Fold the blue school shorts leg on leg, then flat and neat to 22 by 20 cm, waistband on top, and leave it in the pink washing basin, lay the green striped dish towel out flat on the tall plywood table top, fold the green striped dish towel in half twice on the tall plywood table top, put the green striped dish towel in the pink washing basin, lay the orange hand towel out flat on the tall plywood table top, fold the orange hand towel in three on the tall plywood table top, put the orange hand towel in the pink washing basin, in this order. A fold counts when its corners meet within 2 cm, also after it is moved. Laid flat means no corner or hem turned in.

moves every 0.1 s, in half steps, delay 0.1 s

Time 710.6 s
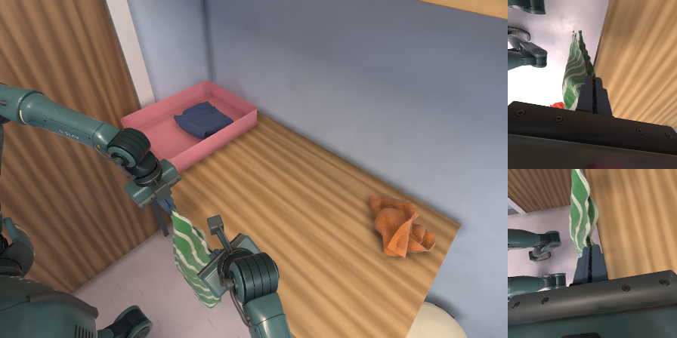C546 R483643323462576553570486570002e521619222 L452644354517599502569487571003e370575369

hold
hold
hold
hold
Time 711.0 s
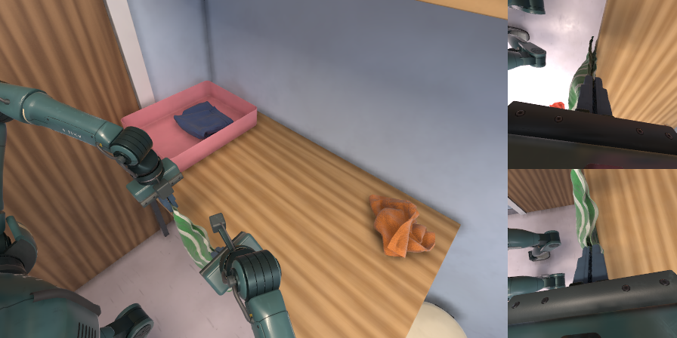C546 R483642322462576553570486570002e521619222 L451643353517599503569486571003e370575369

hold
hold
hold
hold
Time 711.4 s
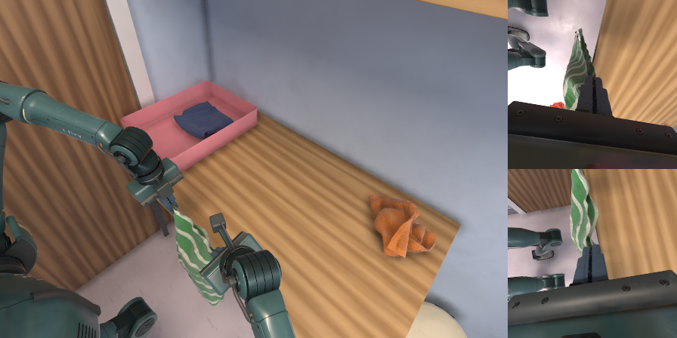C546 R483642322462576553570486570002e521619222 L451643353517599503569486571003e370575369

hold
hold
hold
hold
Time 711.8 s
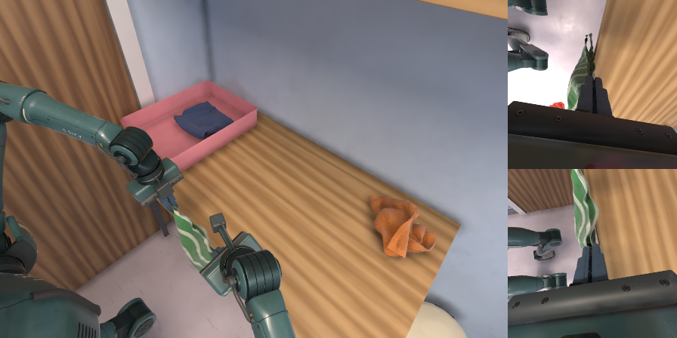C546 R483642322462576553570486570002e521619222 L451643353517599503569486571003e370575369

hold
R499508502 L499506502
R498516503 L495516504
R496526507499500502500 L492526509
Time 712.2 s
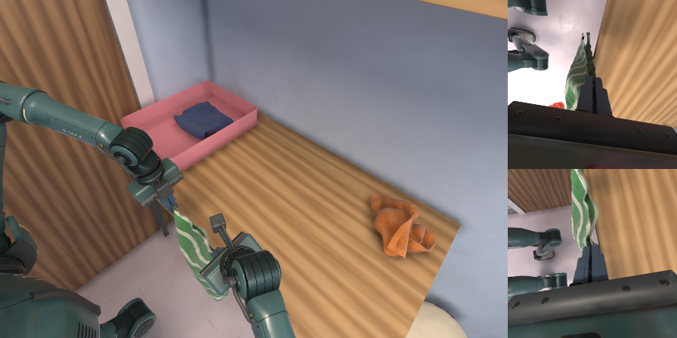C546 R482644322462576553570486570002e521620222 L451645354517599503569486571003e370575369

R495532509 L491532511499500502500
R498538511499500502500 L493538515
R499542513499500502500 L494542517497500501500
R502542515499500502500 L496540519497500501500
